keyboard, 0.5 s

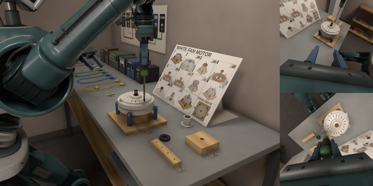R 13 163 739, 0 100 0, -12 0 99, 29. L -207 242 978, 65 55 -52, -62 -1 -78, 48. Base. Camera 436, 0 36 93, 100 0 0

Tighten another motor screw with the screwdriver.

R> d3 f1 s2 q63 x27
